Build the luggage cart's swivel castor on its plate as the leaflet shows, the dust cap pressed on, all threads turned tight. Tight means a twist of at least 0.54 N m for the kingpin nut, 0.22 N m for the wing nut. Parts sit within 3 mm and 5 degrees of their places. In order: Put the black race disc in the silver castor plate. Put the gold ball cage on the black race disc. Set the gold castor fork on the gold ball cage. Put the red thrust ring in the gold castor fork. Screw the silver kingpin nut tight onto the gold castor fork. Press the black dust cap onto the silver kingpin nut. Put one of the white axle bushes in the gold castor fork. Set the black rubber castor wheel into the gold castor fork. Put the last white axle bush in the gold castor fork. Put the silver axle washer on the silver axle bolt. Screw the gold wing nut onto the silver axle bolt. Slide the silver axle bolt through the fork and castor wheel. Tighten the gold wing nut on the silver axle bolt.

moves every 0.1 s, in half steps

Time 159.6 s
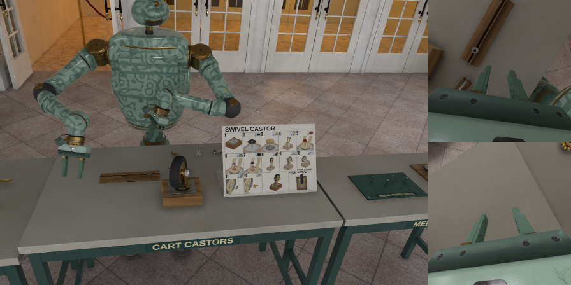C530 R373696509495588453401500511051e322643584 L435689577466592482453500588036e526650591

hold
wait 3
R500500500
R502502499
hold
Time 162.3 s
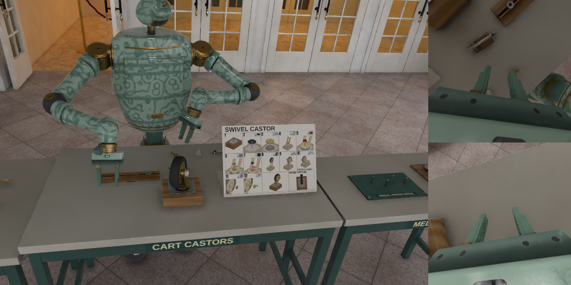C530 R412697499507588453401500485051e343643559 L475696589469592476430496572036e552647636

L598552556499502498500
L595544555497504495500
L589534550497504495500
L559530534498502497500
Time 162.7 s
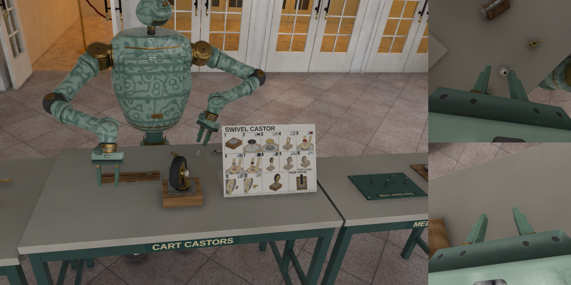C530 R412696499507588453401500485051e343643559 L494705600471592474432499573036e561637660

L524530517499502498500
L505520507
hold
hold
hold
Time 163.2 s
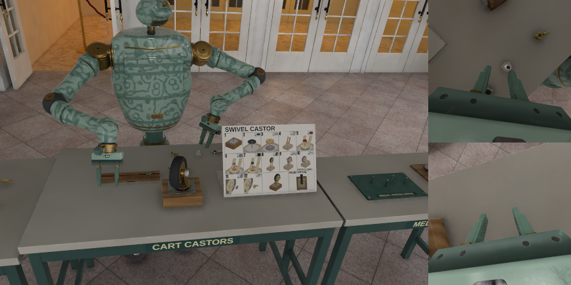C530 R412697499507588453401500485051e343643559 L495708601471592474432499574036e561636664

L487510506499500498496
L475522510
L473530510
L476534507
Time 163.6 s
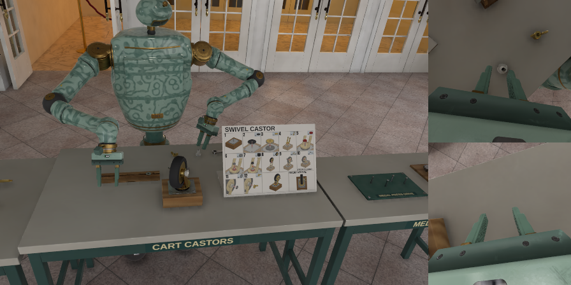C530 R412697499507588453401500485051e343643559 L491712603472592474432500574032e560640662

L481534501
L487530495
L492520496
L497508500500498500468
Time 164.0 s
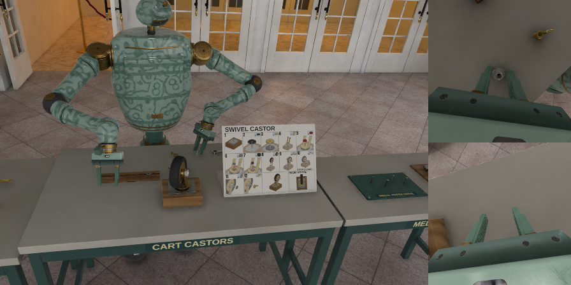C530 R412697499507588453401500485051e343643559 L488719602472592474432500574032e557645660

hold
hold
hold
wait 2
R511494519505508487500 L500472500
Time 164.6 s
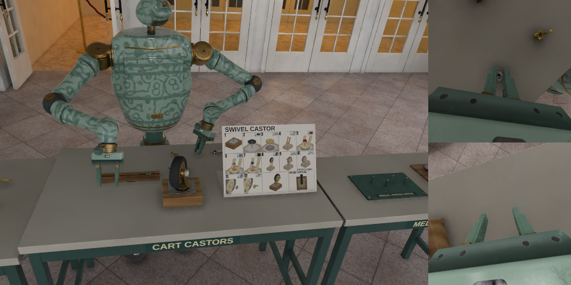C530 R412697499507588453401500485051e343643559 L488719602472592473432500573013e557646660

R522488538514518471500 L499446498498500501500
R532482556523526459500 L491438487497494507500
R539478566530534452492 L482438468496488515500
R542476566534536451500 L468434444492478530500
